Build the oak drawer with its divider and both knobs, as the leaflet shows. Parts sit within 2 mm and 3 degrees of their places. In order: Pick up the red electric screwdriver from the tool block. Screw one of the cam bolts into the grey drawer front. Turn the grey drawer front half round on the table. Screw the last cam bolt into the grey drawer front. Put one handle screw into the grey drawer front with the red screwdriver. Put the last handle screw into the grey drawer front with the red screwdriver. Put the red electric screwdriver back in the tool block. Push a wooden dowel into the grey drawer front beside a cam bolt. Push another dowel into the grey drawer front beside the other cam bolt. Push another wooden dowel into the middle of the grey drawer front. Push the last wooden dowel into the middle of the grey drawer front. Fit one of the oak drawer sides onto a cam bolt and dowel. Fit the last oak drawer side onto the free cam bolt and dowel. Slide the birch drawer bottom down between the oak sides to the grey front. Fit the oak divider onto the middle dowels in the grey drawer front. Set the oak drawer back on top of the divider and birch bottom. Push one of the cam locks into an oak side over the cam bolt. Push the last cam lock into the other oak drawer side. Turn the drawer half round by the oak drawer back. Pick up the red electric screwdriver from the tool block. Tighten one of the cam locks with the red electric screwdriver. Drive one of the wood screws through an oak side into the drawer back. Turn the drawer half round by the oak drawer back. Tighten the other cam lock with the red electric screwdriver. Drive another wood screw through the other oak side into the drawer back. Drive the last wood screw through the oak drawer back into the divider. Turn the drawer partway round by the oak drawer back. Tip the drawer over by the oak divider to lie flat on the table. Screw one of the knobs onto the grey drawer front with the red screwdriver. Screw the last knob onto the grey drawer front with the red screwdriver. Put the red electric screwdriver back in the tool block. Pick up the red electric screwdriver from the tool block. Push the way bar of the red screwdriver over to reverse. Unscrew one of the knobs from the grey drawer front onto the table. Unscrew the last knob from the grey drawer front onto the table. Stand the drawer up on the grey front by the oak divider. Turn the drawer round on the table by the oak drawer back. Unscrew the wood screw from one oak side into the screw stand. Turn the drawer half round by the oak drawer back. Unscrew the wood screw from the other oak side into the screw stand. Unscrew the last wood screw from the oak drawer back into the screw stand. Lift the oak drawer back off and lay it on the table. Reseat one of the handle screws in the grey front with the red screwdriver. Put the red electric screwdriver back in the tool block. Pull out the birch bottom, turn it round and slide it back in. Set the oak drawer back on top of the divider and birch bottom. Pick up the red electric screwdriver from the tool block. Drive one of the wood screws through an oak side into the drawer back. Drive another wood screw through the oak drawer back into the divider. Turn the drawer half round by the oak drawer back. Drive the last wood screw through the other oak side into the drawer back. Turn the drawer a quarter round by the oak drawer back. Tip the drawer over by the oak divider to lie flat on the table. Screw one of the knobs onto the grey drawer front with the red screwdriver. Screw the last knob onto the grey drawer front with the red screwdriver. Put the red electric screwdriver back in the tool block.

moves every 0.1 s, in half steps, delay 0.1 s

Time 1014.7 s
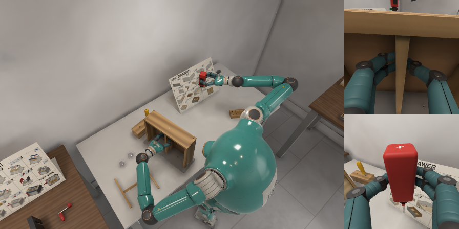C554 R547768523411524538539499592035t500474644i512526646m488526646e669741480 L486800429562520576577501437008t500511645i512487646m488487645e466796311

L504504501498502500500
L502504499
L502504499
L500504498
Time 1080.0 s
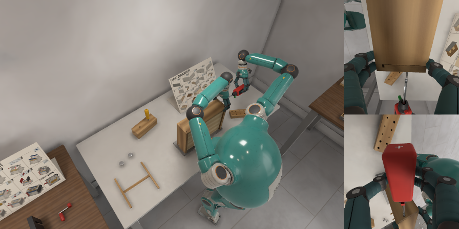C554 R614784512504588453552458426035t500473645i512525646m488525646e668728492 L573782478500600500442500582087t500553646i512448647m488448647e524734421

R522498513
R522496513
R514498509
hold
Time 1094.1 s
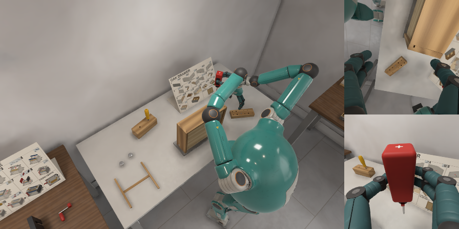C554 R574768524410523537539500592035t500473645i512525646m488525645e684713477 L587767470500600500421500561110t500564645i512437647m488437647e543726412

L463474489500436500500e475478482
L466476488500436500500e476476480
L466478488500438500500e479476483
L465482490498438500500
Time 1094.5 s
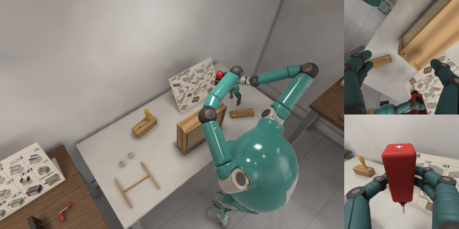C554 R574768524410523537539500592035t500473645i512525646m488525645e684713477 L579762468500600501402500518110t500564645i512437647m488437647e538721408

L465482490500438500500
L466486488500438500500
L464488487500438500500
L464492487500436500500
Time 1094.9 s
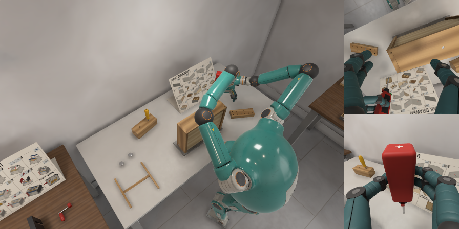C554 R574768524410523537539500592035t500473645i512525646m488525645e684713477 L572758465500600500404500472110t500564645i512437647m488437647e533718405

L466496488500436500500e476484478
L465498490500438500500
L465498490500438500500
L466502488500438500500
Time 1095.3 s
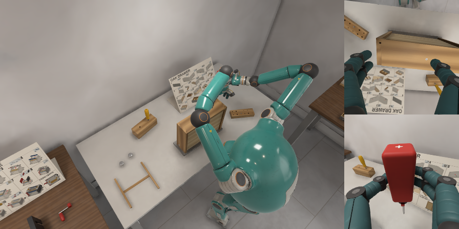C554 R574768524410523537539500592035t500473645i512525646m488525645e684713477 L564757463500600501427500432110t500564645i512437647m488437647e527716400

L466508488500436500500
L466510488498438500500e476492478
L466512488500438498500e478490478
L466514488500438500500e478492478
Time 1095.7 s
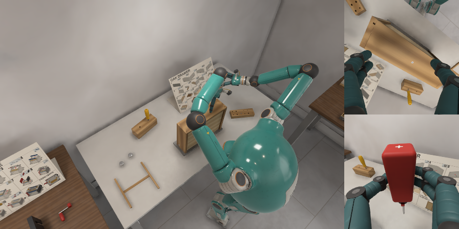C554 R574768524410523537539500592035t500473645i512525646m488525645e684713477 L557759461500600500466500406110t500564645i512437647m488437647e522714396

L465516490500438500500
L463520489500438500500
L466522488500438500500
L464522487500436500500
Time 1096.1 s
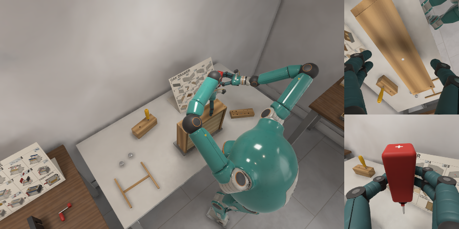C554 R574768524410523537539500592035t500473645i512525646m488525645e684713477 L549763458500600500512500401110t500564645i512437647m488437647e517714392

L468520488500440500500e484492480
L470520489500446500500
L479514493500460500500
L486510497500474500500
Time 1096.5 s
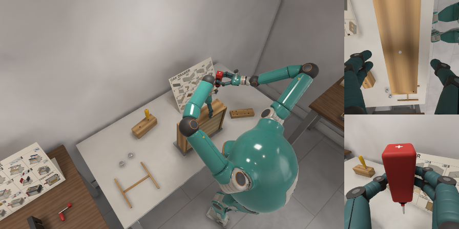C554 R574768524410523537539500592035t500473645i512525646m488525645e684713477 L543767456500600500548500412110t500564645i512437647m488437647e513713387

L494504499500488500500
hold
hold
L500510500t500498500i500502500m500502500
L502522500t500493502i500504501m500504501
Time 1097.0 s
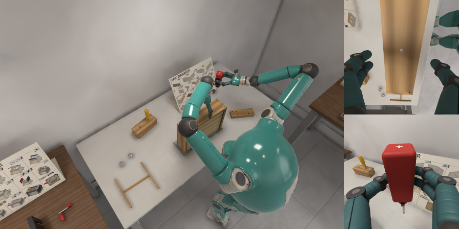C554 R574768524410523537539500592035t500473645i512525646m488525645e684713477 L541768456500600500558500419110t500564645i512437647m488437647e512713386

L504538501t500498500i500501500m500502500
L506546501t500493501i500505501m500504501
L506548499t500486501i500511501m500510501
L504540501t500499500i500501500m500501500
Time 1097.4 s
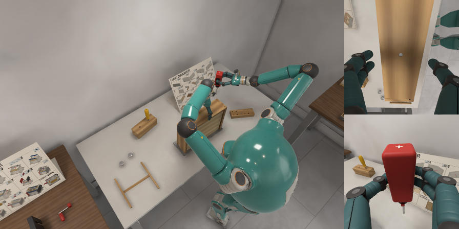C554 R574768524410523537539500592035t500473645i512525646m488525645e684713477 L542775456500600500558500419102t500559646i512440647m488440647e511716388

L502528500t500507499i500496499m500497499
L500518500t500511498i500493498m500494498
Lt500506499i500496499m500496499e504494501
hold
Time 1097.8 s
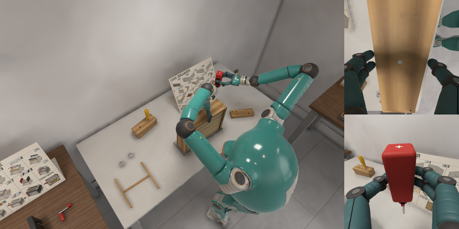C554 R574768524410523537539500592035t500473645i512525646m488525645e684713477 L542782456500600500558500419103t500560646i512441647m488441647e510719389

L500498500500500502500
hold
Lt500493500i500505500m500504500
Lt500486500i500512500m500512500
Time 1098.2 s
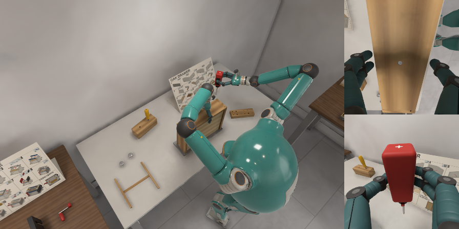C554 R575768524410523538539500592035t500473645i512525646m488525645e684713477 L542782456499600500558500419107t500563645i512439646m488439647e511718389

Li500512500m500512500
Li500512500m500512500
Lt500497501i500507501m500506501
Lt500475500i500522500m500520500
